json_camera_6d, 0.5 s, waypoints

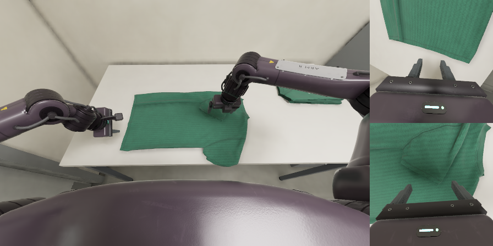R 179 -60 646, 0 33 94, 100 0 0, 104. L -318 10 591, 0 12 99, 8 99 -12, 46. Base. Head 0 58. Camera 599, 0 -53 -85
{"right": {"position": [0.179, -0.060, 0.646], "rotation": [-0.002, -0.943, 0.333, 1.000, 0.000, 0.003], "gripper": 0.104}, "left": {"position": [-0.318, 0.010, 0.591], "rotation": [0.997, -0.082, 0.008, 0.082, 0.990, -0.119], "gripper": 0.046}, "base": [0.000, 0.000, 0.000], "head": [0.000, 1.013]}

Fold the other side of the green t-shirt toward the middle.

{"right": {"position": [0.182, -0.066, 0.615], "rotation": [-0.001, -0.943, 0.333, 1.000, 0.000, 0.002], "gripper": 0.104}, "left": {"position": [-0.317, 0.010, 0.591], "rotation": [0.997, -0.080, 0.009, 0.081, 0.990, -0.120], "gripper": 0.046}, "base": [0.000, 0.000, 0.000], "head": [0.001, 1.013]}
